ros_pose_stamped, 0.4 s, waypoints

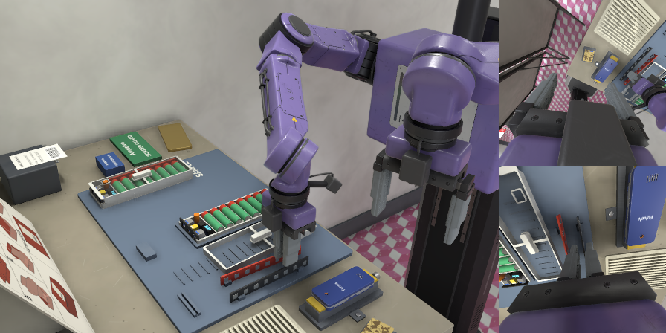R 544 23 860, 0 0 -100, 4 100 0, 15. L 522 256 1068, 0 0 -100, 27 -96 0, 94. Base. Camera 1071 599 1505, -52 -68 -51, -79 61 0
right_pose: {position: {x: 0.5445, y: 0.0234, z: 0.8605}, orientation: {x: -0.022, y: -1.000, z: 0.002, w: 0.001}}
right_gripper: {position: 0.0150}
left_pose: {position: {x: 0.5221, y: 0.2557, z: 1.0676}, orientation: {x: 0.991, y: 0.137, z: -0.001, w: 0.000}}
left_gripper: {position: 0.0940}
base: {forward: 0.0000, left: 0.0000, turn_left: 0.000}

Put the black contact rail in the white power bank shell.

right_pose: {position: {x: 0.5455, y: 0.0242, z: 0.8382}, orientation: {x: -0.021, y: -1.000, z: 0.001, w: 0.000}}
left_pose: {position: {x: 0.5222, y: 0.2556, z: 1.0673}, orientation: {x: 0.991, y: 0.137, z: -0.001, w: 0.000}}
